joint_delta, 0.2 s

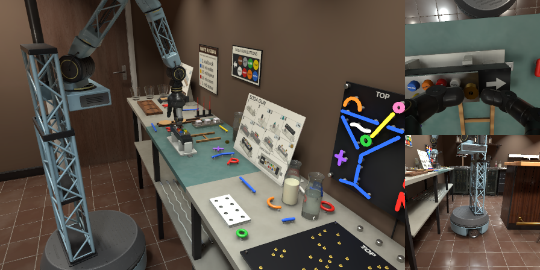R joints 45 34 15 129 -25 19 -78, 475 -260 1011, 0 0 -100, 35 94 0, 22, tips 0 -24 158, 30 124 158, 0 22 160, -30 121 160. Torso joints 680. Base. Camera -292 -1567 1554, 54 76 -37, 81 -58 0

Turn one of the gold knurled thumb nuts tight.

R560511568500398519307501t500500500i500500500m500499500r500505497 B500500500
